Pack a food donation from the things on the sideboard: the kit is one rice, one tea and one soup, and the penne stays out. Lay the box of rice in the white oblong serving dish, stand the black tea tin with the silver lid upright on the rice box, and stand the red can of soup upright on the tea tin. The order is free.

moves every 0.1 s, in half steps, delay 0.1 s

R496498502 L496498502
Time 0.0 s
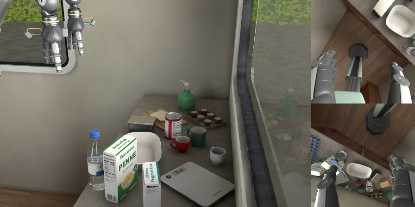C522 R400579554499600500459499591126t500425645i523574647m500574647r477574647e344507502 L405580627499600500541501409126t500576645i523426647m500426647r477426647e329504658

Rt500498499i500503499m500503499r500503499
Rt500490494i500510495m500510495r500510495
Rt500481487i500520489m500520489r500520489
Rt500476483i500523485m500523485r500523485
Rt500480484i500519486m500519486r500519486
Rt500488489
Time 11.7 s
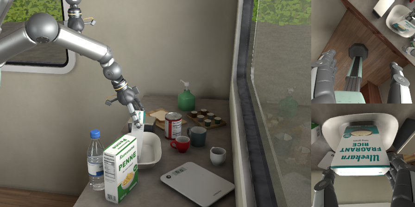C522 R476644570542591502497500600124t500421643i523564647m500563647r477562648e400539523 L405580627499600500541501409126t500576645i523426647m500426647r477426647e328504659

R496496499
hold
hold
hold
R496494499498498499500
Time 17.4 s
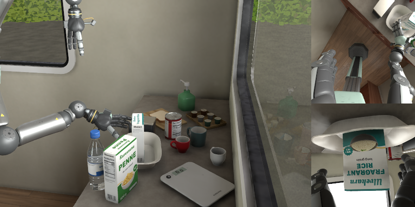C522 R465662569588548499501500600126t500406633i523591635m500591635r477593635e365631497 L406580627499600500541501409126t500576645i523426647m500426647r477426647e329504658

R522510501t500501501
R513506502
hold
hold
hold
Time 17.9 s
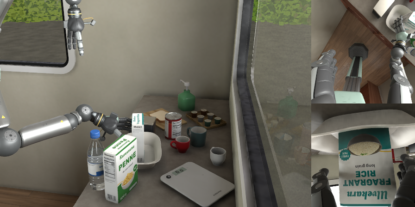C522 R470665569588548499501500600126t500408635i523590636m500590636r477590636e365632499 L405580627499600500541501409126t500576645i523426647m500426647r477426647e329504658

hold
hold
R496498502
R496498505
hold
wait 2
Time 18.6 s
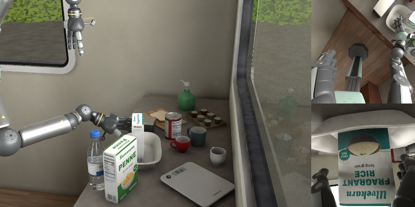C522 R470665570588548499501500600126t500408635i523590636m500590636r477590636e365632499 L405580627499600500541501409126t500576645i523426647m500426647r477426647e329504658

Rt500504503i500496503m500496503r500497503
Rt500508505i500492505m500492505r500493505
Rt500511507i500489507m500490507r500490507
Rt500512508i500488507m500489507r500489507
Rt500510506i500489506m500489506r500488506
Rt500510505i500489504m500488504r500500499
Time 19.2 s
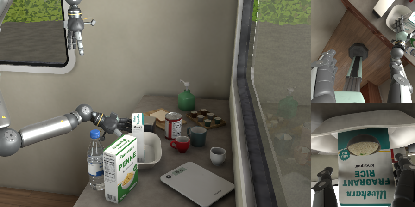C522 R470665570588548500501500600126t500419642i523578644m500579644r477581643e365632499 L405580627499600500541501409126t500576645i523426647m500426647r477426647e329504658

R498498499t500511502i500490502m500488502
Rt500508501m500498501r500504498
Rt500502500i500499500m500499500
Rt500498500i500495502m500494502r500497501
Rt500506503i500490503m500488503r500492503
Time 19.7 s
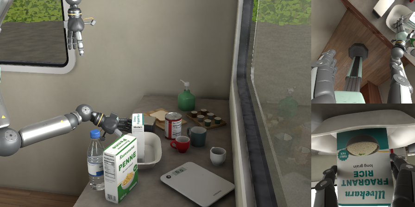C522 R470665570588548500501500600126t500427645i523571646m500571646r477582642e365632499 L405580627499600500541501409126t500576645i523426647m500426647r477426647e329504658

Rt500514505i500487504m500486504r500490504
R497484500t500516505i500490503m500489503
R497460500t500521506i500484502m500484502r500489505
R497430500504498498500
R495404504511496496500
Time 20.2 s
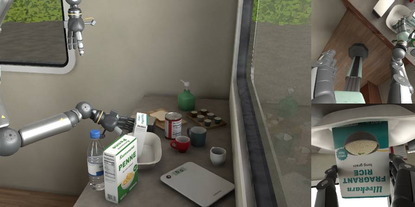C522 R470658569588548500500499600120t500429646i523567647m500567647r477569648e365631498 L406580627499600500541501409126t500576645i523426647m500426647r477426647e329504658

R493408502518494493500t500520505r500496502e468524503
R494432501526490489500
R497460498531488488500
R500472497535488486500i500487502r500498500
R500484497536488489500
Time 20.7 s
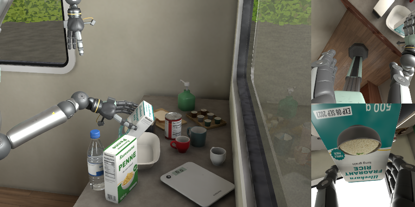C522 R470643569591538518491475596120t500428646i523566647m500566647r477568649e354637497 L405580627499600500541500409126t500576645i523426647m500426647r477426647e329504658

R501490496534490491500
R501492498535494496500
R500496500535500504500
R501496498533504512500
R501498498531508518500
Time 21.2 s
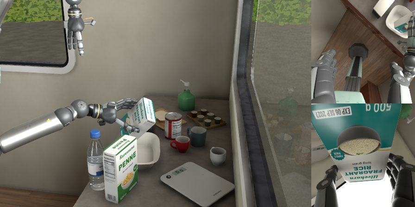C522 R472642568590531531490445583120t500428646i523566646m500566647r477568648e348639497 L405580627499600500541501409126t500576645i523426647m500426647r477426647e329504659

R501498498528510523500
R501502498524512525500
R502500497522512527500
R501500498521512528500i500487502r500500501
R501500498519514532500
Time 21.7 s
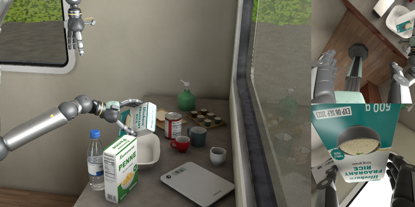C522 R473644568584545530513429569120t500428646i523565646m500566647r477568648e355639501 L405580627499600500541501409126t500576645i523426647m500426647r477426647e329504658

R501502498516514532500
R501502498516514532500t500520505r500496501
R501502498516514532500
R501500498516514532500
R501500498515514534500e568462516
